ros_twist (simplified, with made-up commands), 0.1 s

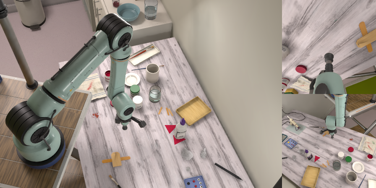R 508 213 67, 0 0 -100, 0 -100 0, 40. Camera 718 -503 1403, -11 57 -82, 98 21 2

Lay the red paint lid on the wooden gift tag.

twist: {linear: {x: -0.076, y: 0.225, z: -0.003}, angular: {x: 0.00, y: 0.00, z: 0.00}}
gripper: {position: 0.040}
